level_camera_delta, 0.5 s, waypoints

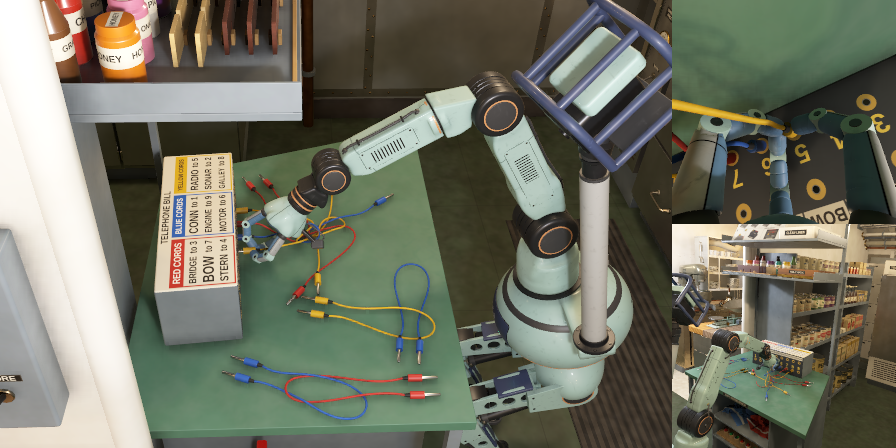R -162 1079 1161, -66 73 -18, -48 -60 -64, 6, tips 0 -9 130, 11 10 133, -9 -3 130. Base. Camera 1112, 1 65 76, 100 -2 0

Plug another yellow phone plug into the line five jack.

R484500497499501504494t500511493i481486484m516498489 B500500500
